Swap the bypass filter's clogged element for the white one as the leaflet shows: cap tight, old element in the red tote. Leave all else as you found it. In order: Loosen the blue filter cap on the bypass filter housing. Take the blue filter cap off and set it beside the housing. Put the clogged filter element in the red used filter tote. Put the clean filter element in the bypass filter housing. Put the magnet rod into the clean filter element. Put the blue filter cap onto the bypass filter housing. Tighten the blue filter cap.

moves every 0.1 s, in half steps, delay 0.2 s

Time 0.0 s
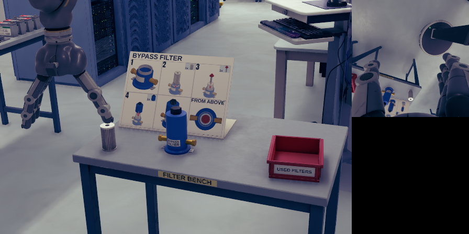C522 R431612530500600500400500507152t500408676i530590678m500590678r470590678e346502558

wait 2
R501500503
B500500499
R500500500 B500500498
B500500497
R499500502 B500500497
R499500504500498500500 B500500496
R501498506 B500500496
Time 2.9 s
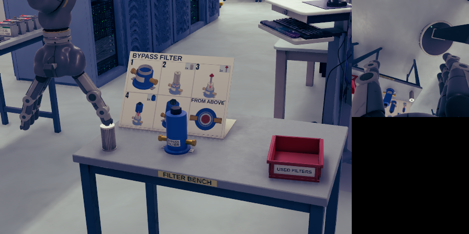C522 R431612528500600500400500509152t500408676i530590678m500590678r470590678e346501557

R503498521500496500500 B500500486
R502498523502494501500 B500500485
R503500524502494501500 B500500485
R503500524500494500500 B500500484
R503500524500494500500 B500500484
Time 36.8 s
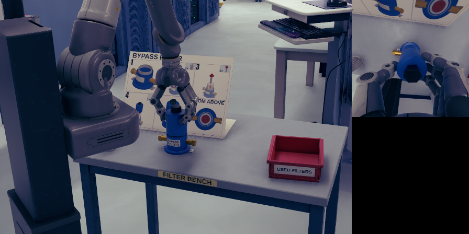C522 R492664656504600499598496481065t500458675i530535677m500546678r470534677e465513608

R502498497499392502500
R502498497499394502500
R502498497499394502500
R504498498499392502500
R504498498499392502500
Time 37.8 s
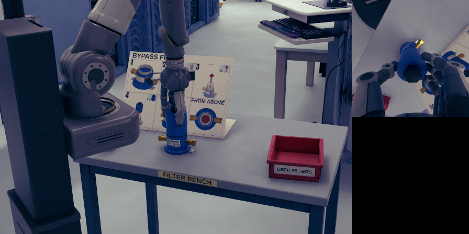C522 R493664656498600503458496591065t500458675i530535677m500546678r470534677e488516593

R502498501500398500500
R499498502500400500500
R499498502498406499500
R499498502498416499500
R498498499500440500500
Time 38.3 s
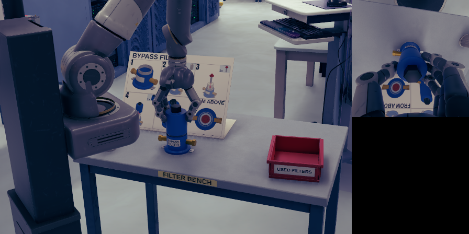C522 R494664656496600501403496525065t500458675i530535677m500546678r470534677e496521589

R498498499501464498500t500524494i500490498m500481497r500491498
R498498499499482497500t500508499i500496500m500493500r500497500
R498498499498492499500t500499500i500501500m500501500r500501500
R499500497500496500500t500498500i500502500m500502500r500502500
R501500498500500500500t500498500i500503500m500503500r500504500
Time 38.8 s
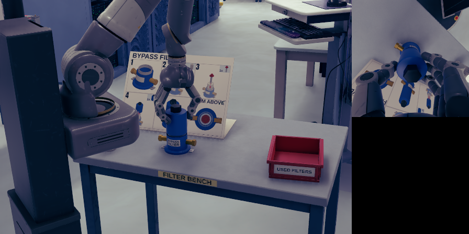C522 R494663657497600499402497483067t500456676i530536678m500547679r470535677e500524588

R501500498500520500500t500497500i500504500m500504500r500505500
R499500497500546500500t500491500i500513500m500508500r500515500
R499498497500574500500t500492500m500506499
R499498497500594500500m500501499r500509500
R499500497501602498500t500498500m500496499
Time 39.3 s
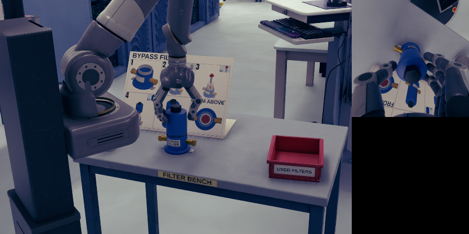C522 R494663656496600500401496516082t500449676i530546678m500555678r470548678e497522589

R499500497500604500500m500496500
R498498496500606500500
R498498496500606500500
R497500498500604500500
R497500498500604500500
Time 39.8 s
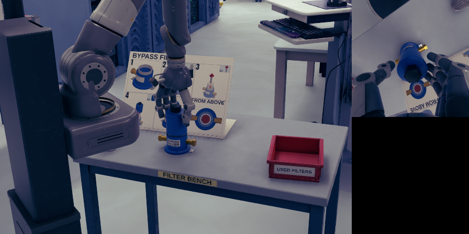C522 R493663655498600503461497592080t500448676i530550678m500551678r470550677e487516593

R498500499500604500500
R497500501500604500500
R496498502500604500500e466492518
R496500502500606500500
R497500501500608500500
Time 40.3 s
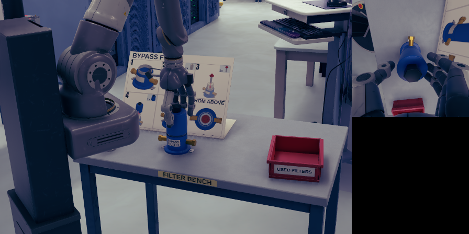C522 R493663655501600503558497581080t500447676i530550678m500551678r470550677e477513599

R498498503500610500500
R498498503500610500500
R499500502498608499500
R501500503498608499500
R501500503501610498500
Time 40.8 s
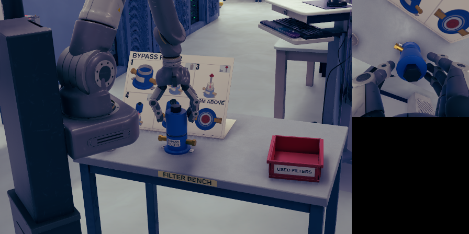C522 R492663656503600500599497489080t500447676i530550678m500551678r470550677e467512606

R501500503501610498500
R502500501500608500500e481506518
R503500502500600500500
R503500502500588500500
R502500501500566500500t500509500i500491500m500491500r500491500
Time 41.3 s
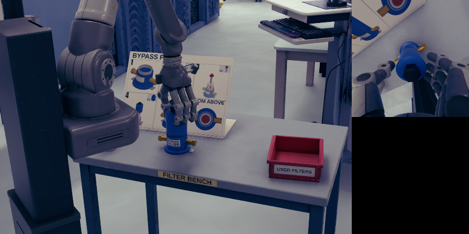C522 R493663657501600497540497408080t500447676i530550678m500551678r470550677e460513611

R500500500498540499500t500512500i500488500m500488500r500488500
R500500500498520499500t500512500i500488500m500488500r500488500
Rt500499500i500501500m500499500r500501500
R500500500t500510498i500498500m500494499r500499500
Rt500522495i500493499m500487498r500493499
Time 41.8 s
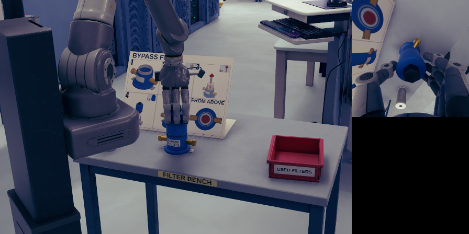C522 R493663657501600496504496400067t500455676i530539678m500545678r470539678e457514614

Rt500531491i500486497m500481496r500486497
R499500497500488500500t500529492m500481497r500488498
R499498497502466501500t500532490i500486497m500474495r500487497
R499498497502438501500r500488498
R498498496500412500500
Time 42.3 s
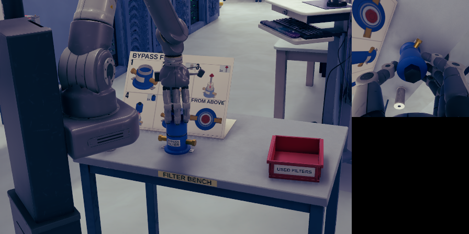C522 R493663657501600497517497401064t500459675i530535677m500546678r470535677e458514613

R499498497500396500500i500488498
R501498496500392500500
R501498496502392501500
R502498497502392501500
R502498497500392500500
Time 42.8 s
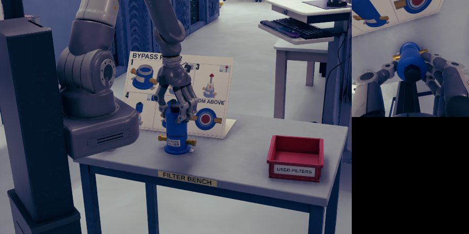C522 R492663657503600499590496457064t500459675i530534677m500546678r470534677e464513608

R503498499500392500500e539500473
R503498499499392502500
R503498499501392503500
R503498499502392501500
R503498502500392500500
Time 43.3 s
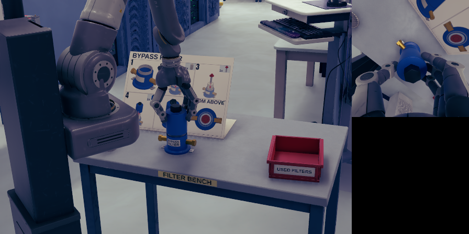C522 R492663656503600502582497557064t500459675i530534677m500546678r470534677e473512601

R503498502499392502500
R503498502499394502500
R502498504500394500500
R501498503500392500500
R501498503499392502500
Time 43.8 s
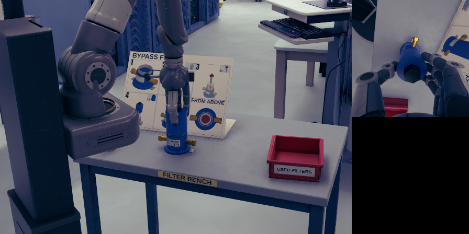C522 R493663656500600504493496600064t500458675i530534677m500546678r470534677e483514595

R499498504499396502500
R499496504500398500500
R498496503498398499500
R498494503498400499500
R498494503500408500500
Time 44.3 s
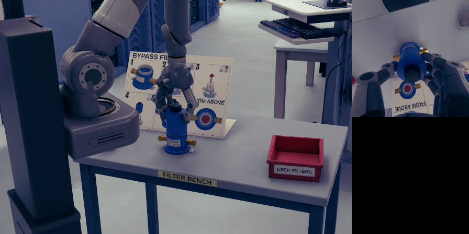C522 R493663656497600501412497546064t500459675i530534677m500546678r470534677e494519590

R499498502500422500500e528518487
R500500500500448500500
R500500500500472500500
hold
hold
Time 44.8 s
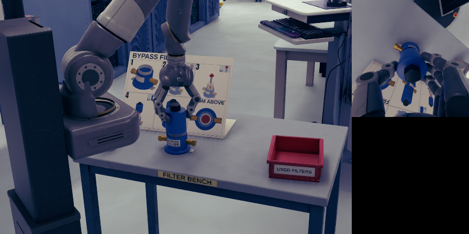C522 R493662656497600499401497488064t500459675i530534677m500546678r470534677e499523588

hold
R500478500500500500500
R500452500
R498426499
R495412504
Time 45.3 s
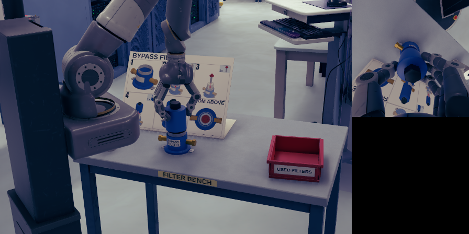C522 R493657657497600499401497485064t500459675i530534677m500546678r470534677e497520585

R479422524
R458450544
R447502558
R443548563
R445570562
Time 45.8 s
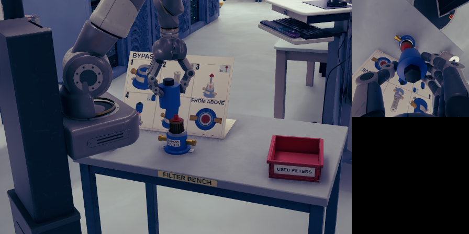C522 R485643665497600499401497485064t500459675i530534677m500546678r470534677e490515586

R447574558
R452580550
R461586541
R473586530
R482582519
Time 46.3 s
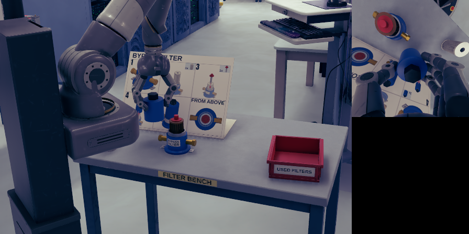C522 R473662679497600498401497485064t500459675i530534677m500546678r470534677e494527605

R490564508e512542537
R496544502e511528519
R500524500e503514509
R501510498
R501504498
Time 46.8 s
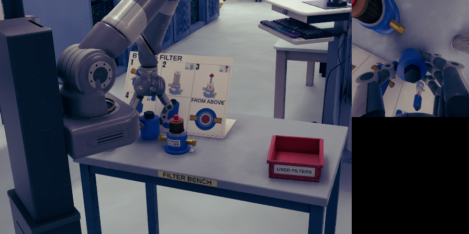C522 R469680683497600499401497485064t500459675i530534677m500546678r470534677e496540619

hold
hold
R500502500500498500500t500516497i500493499m500486499r500494499
R500500500500496500500t500499500i500499500m500499500r500499500
R500500500500494500500t500499500i500501500m500501500r500501500
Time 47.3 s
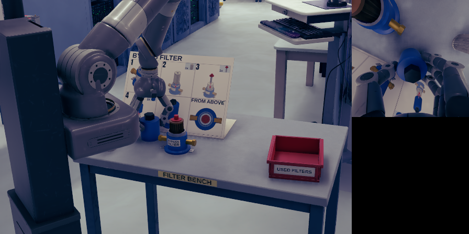C522 R469680683497600499401497485064t500459675i530534677m500546678r470534677e496540619

R500498500t500498500i500503500m500503500r500503500
R501484498500498500500t500498500i500504500m500504500r500504500
R503464495t500493500i500513500m500508500r500513500
R511440488500502500500t500485500i500520500m500512500r500519500
R520426477500506500500t500488501i500516501m500508500r500516501
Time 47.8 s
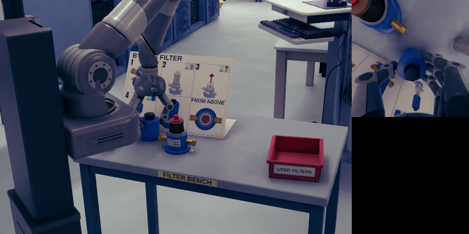C522 R469676682496600499402496481074t500454675i530540678m500551678r470540677e496538617

R534428463500512500500t500492500i500508500m500502499
R549438448499516502500t500505500i500495500m500495500r500495500
R558452438498518503500t500510500i500489500m500488500r500490500
R563466434499520504500t500505500i500495500m500488500r500495500
R564488432499520504500t500505500i500495500m500495500r500495500
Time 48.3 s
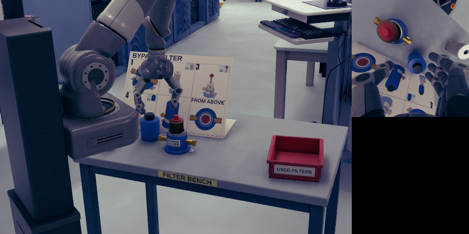C522 R478660673496600500400496491087t500446676i530552678m500556678r470552678e495526602

R560512434498518503500t500504500i500497500m500495500
R543538454499512502500i500498500m500499500r500498500
R524556475500506500500i500498500m500497500r500498500
R509552489t500504500i500498500r500497500
R502536497i500497500m500497500r500497500
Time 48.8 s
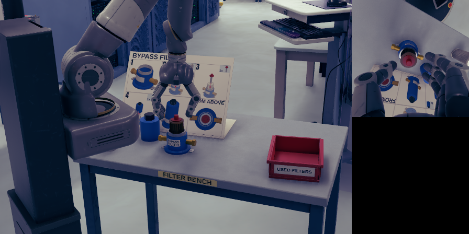C522 R493664657493600501400493507069t500453676i530545678m500546678r470545678e500523588

R500520500t500511500i500489500m500489500r500489500
R501512498t500512500i500488500m500488500r500488500
R500506500t500512500i500488500m500488500r500488500
Rt500513500i500488500m500488500r500488500
Rt500505500i500488500m500502500r500488500
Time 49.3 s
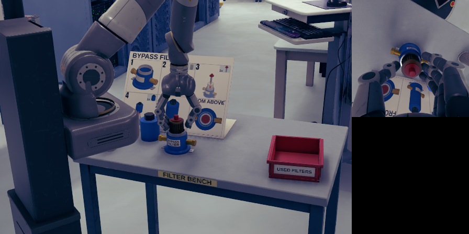C522 R494670656494600500400494507046t500465676i530533678m500534678r470533678e502526591

Rt500502499i500496500m500498499r500497500
Rt500505498i500501499m500495498
Rt500509497i500501499m500490498r500501499
R500496500t500512496i500498498m500490498r500498498
R500478500i500498499
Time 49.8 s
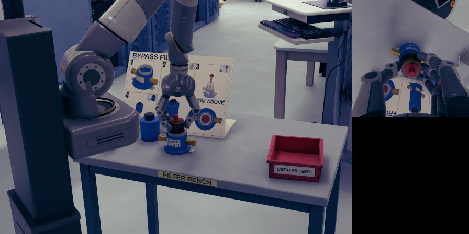C522 R494670656494600500400494507044t500468676i530526678m500535678r470526678e502526591

R500456500t500511497i500497499m500488498r500498499
R502430497500502500500e481468461
R511412495500506500500i500499500m500486497
R535412487499510502500
R559428477499514502500
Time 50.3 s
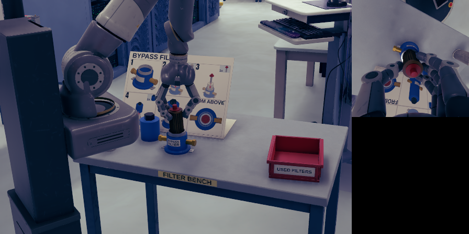C522 R495656656494600501401494509043t500470675i530523676m500537679r470523676e497519583

R583460469499518502500
R596488463499518502500
R600506461500520500500
R601510459498520499500
R599512460498520499500
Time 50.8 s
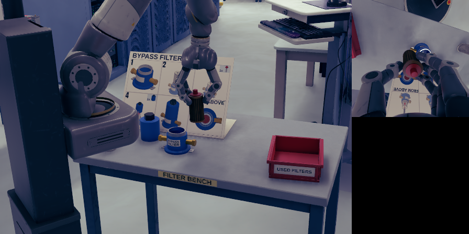C522 R517646647493600502403493525043t500470675i530523677m500537679r470523676e497517571

R598512462500522500500
R598512462500522500500
R599512460499520497500
R599512460499520497500
R598512462501520498500
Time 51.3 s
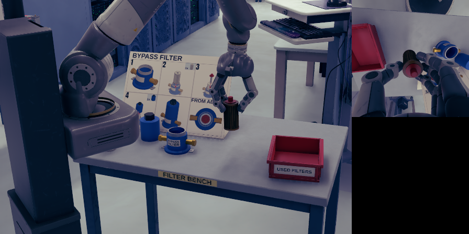C522 R541650637493600502410493542043t500470675i530523677m500537679r470523676e504522567

R598512462501520498500
R599512460498520499500e535540487
R599512460498520499500
R596512463501518498500
R587512467501514498500
